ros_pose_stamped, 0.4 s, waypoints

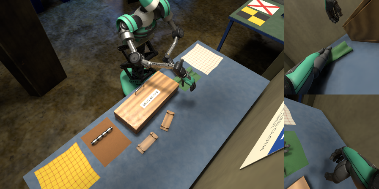R 700 -181 965, 0 0 -100, 87 50 0, 46, tips 15 17 125, 21 77 125, 4 78 126, -12 78 122, -27 80 109. L 541 -28 790, 55 -4 -84, -84 -3 -54, 30, tips 55 -104 75, 27 -144 97, 4 -154 102, -18 -145 97, -40 -124 84. Base. Camera 1041 -1036 2069, -39 41 -82, 70 71 2
right_pose: {position: {x: 0.6996, y: -0.1815, z: 0.9648}, orientation: {x: 0.499, y: 0.867, z: 0.001, w: 0.002}}
right_gripper: {position: 0.0457}
right_thumb: {thumb_x: 0.0150, thumb_y: 0.0166, thumb_z: 0.1248}
right_index: {index_x: 0.0210, index_y: 0.0767, index_z: 0.1255}
right_middle: {middle_x: 0.0044, middle_y: 0.0779, middle_z: 0.1256}
right_ring: {ring_x: -0.0122, ring_y: 0.0780, ring_z: 0.1218}
right_little: {little_x: -0.0274, little_y: 0.0795, little_z: 0.1095}
left_pose: {position: {x: 0.5407, y: -0.0285, z: 0.7900}, orientation: {x: -0.684, y: 0.671, z: -0.220, w: 0.183}}
left_gripper: {position: 0.0301}
left_thumb: {thumb_x: 0.0553, thumb_y: -0.1035, thumb_z: 0.0746}
left_index: {index_x: 0.0265, index_y: -0.1437, index_z: 0.0969}
left_middle: {middle_x: 0.0044, middle_y: -0.1536, middle_z: 0.1021}
left_ring: {ring_x: -0.0176, ring_y: -0.1450, ring_z: 0.0971}
left_little: {little_x: -0.0399, little_y: -0.1244, little_z: 0.0836}
base: {forward: 0.0000, left: 0.0000, turn_left: 0.000}

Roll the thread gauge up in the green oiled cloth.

right_pose: {position: {x: 0.6995, y: -0.1815, z: 0.9650}, orientation: {x: 0.504, y: 0.863, z: 0.001, w: -0.002}}
right_gripper: {position: 0.0463}
right_thumb: {thumb_x: 0.0145, thumb_y: 0.0158, thumb_z: 0.1250}
right_index: {index_x: 0.0209, index_y: 0.0769, index_z: 0.1255}
right_middle: {middle_x: 0.0044, middle_y: 0.0778, middle_z: 0.1257}
right_ring: {ring_x: -0.0121, ring_y: 0.0782, ring_z: 0.1218}
right_little: {little_x: -0.0274, little_y: 0.0797, little_z: 0.1094}
left_pose: {position: {x: 0.5594, y: -0.0283, z: 0.7899}, orientation: {x: -0.686, y: 0.671, z: -0.218, w: 0.181}}
left_gripper: {position: 0.0306}
left_index: {index_x: 0.0265, index_y: -0.1429, index_z: 0.0972}
left_middle: {middle_x: 0.0045, middle_y: -0.1529, middle_z: 0.1027}
left_ring: {ring_x: -0.0176, ring_y: -0.1451, ring_z: 0.0971}
left_little: {little_x: -0.0399, little_y: -0.1241, little_z: 0.0842}
base: {forward: 0.0000, left: 0.0006, turn_left: 0.000}
